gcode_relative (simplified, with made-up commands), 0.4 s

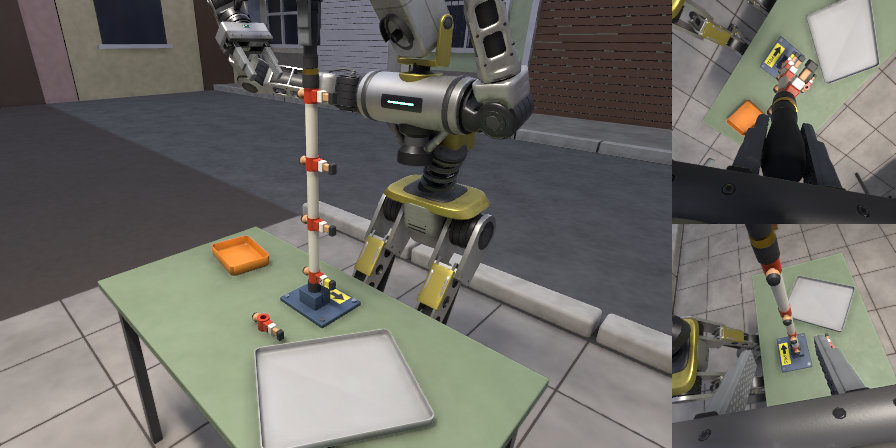R 359 -189 1157, 0 71 -71, 100 0 0, 60. L 358 -36 1225, -1 0 -100, 91 41 -1, 31. Base. Camera 913 600 1224, -64 -65 -41, -71 70 1

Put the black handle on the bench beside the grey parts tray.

T1 G91 G1 X-0.4 Y-0.3 Z0.7 A0.1 B-0.3 C0.3 S59.6
T2 G91 G1 X0.0 Y0.0 Z0.0 A0.0 B0.0 C-11.2 S46.1
